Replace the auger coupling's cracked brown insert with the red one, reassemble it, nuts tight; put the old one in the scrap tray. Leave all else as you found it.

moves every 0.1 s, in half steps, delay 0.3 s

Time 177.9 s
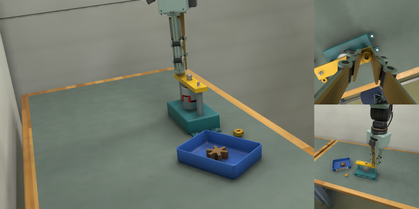C520 R510582567500600500536500593027e595416577

R500500500500588500500
R500500500500588500500
R500500500500586500500
R500500500500586500500
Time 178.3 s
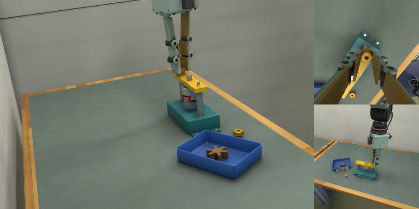C520 R510582567500600500584500555027e595416577

R500500500500588500500
R500500500500588500500
R500500500500586500500
R500500500500586500500
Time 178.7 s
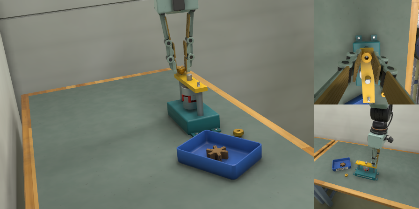C520 R510582567500600500600500495027e595416577

R500500500500586500500
R500500500500588500500
R500500500500588500500
R500500500500586500500
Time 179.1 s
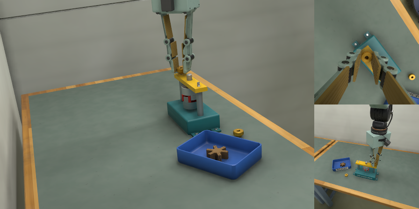C520 R510582567500600500579500438027e595416577

R500500500500586500500
R500500500500586500500
R500500500500588500500
R500500500500588500500
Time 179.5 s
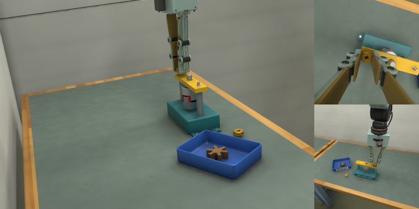C520 R510582567500600500527500404027e595416577

R500500500500586500500
R500500500500586500500
R500500500500588500500
R500500500500588500500
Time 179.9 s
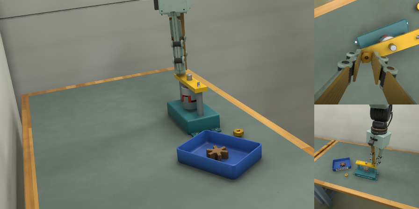C520 R510582567500600500466500406027e595416577

R500500500500586500500
R500500500500586500500
R500500500500588500500
R500500500500588500500
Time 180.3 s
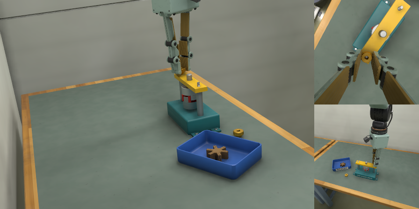C520 R510582567500600500417500444027e595416577

R500500500500586500500
R500500500500586500500
R500500500500586500500
R500500500500588500500
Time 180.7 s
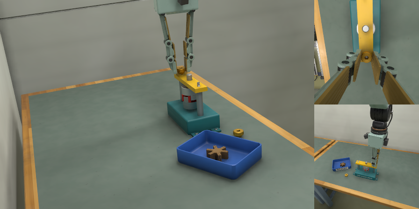C520 R510582567500600500400500503027e595416577

R500500500500588500500
R500500500500586500500
R500500500500586500500
R500500500500586500510
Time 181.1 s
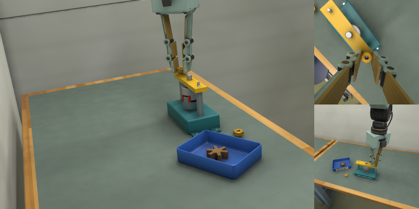C520 R510582567500600500421500561027e595416577

R500500500500560500507
hold
R500500500500504500500
hold
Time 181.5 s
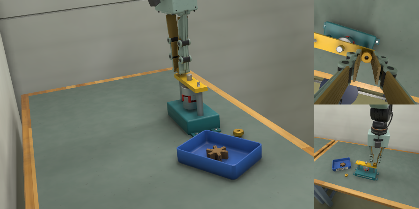C520 R510582567500600500465500594031e595416577

hold
R500500500500464500500
R500500500500430500500
R500500500500412500500
R500500500500412500500
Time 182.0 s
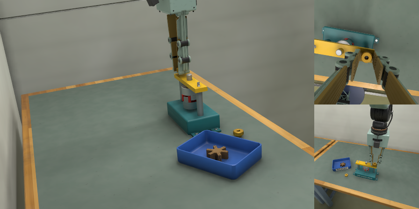C520 R510582567500600500459500591034e595416577

R500500500500414500500
R500500500500414500500
R500500500500412500500
R500500500500412500500
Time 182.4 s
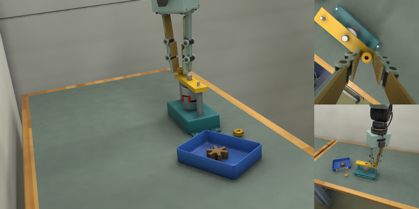C520 R510582567500600500414500550034e595416577

R500500500500414500500
R500500500500414500500
R500500500500414500500
R500500500500414500500
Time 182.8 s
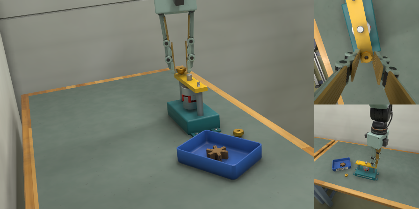C520 R510582567500600500401500490034e595416577

R500500500500412500500
R500500500500412500500
R500500500500414500500
R500500500500414500500
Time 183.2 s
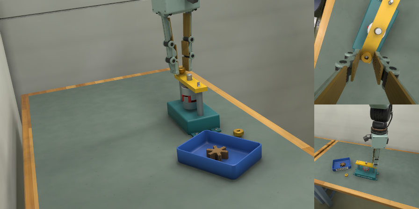C520 R510582567500600500425500434034e595416577

R500500500500414500500
R500500500500412500500
R500500500500412500500
R500500500500414500500
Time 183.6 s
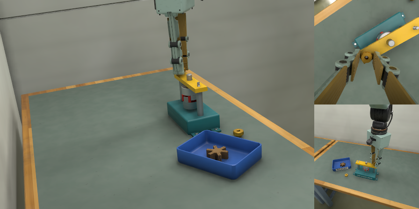C520 R510582567500600500478500402034e595416577

R500500500500414500500
R500500500500414500500
R500500500500414500500
R500500500500412500500
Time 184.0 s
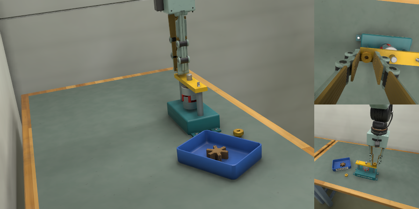C520 R510582567500600500539500408034e595416577

R500500500502412501500
R500500500502414501500
R500500500500414500500
R499500502500412500500
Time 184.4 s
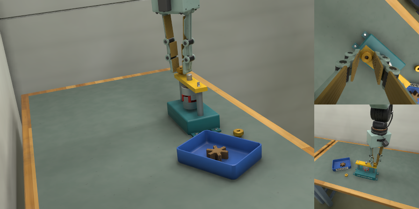C520 R510582567500600500586500448034e595416577

R499500502500412500500
R500500500500414500500
R500500500500414500500
R500500500500414500500
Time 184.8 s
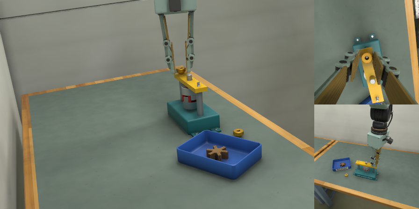C520 R510582567500600500600500509034e595416577

R503500499500414500500
R500500500500414500500
R500500500500414500500
R500500500500412500500
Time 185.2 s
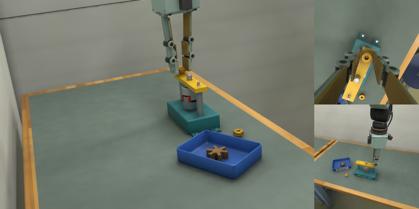C520 R510582567500600500576500565034e595416577

R500500500500412500484
R500500500500436500500
R500500500500470500500
hold
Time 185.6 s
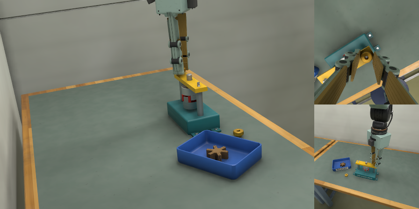C520 R511582567500600500523500597034e595416577

hold
R500500500500500500500
hold
R500500500500522500500
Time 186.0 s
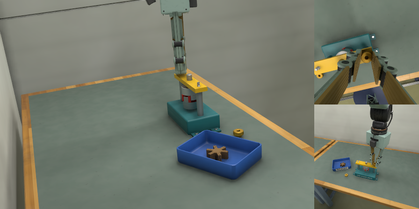C520 R510582567500600500510500599027e595416577

R500500500500556500500
R500500500500580500500
R500500500500586500500
R500500500500586500500
R500500500500586500500
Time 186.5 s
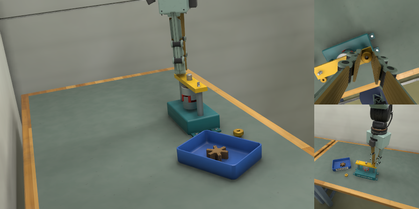C520 R510582567500600500535500594027e595416577

R500500500500586500500
R500500500500586500500
R500500500500588500500
R500500500500588500500
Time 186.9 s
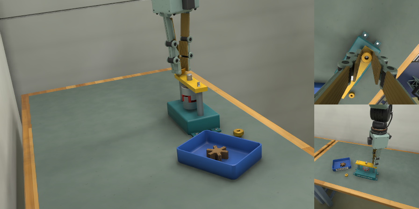C520 R510582567500600500583500556027e595416577

R500500500500588500500
R500500500500586500500
R500500500500586500500
R500500500500586500500
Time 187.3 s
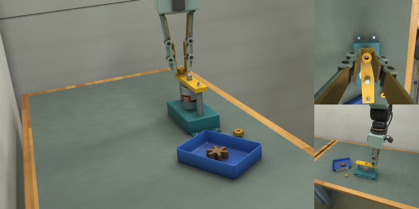C520 R510582567500600500600500497027e595416577

R500500500500588500500
R500500500500588500500
R500500500500588500500
R500500500500586500500
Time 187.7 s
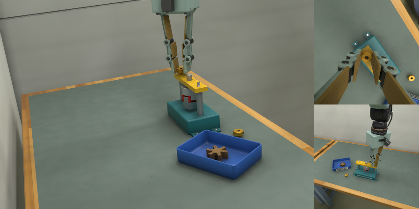C520 R510582567500600500580500439027e595416577

R500500500500586500500
R500500500500586500500
R500500500500588500500
R500500500500588500500
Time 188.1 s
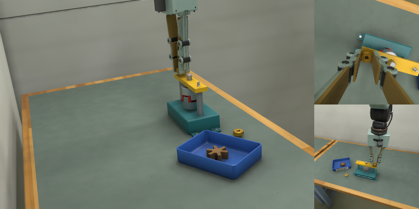C520 R510582567500600500529500404027e595416577

R500500500500586500500
R500500500500586500500
R500500500500588500500
R500500500500588500500
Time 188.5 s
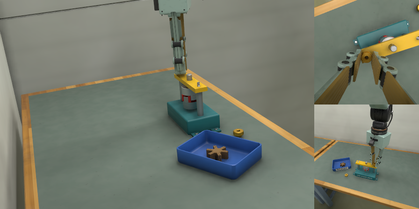C520 R510582567500600500467500406027e595416577

R500500500500588500500
R500500500500586500500
R500500500500586500500
R500500500500586500500
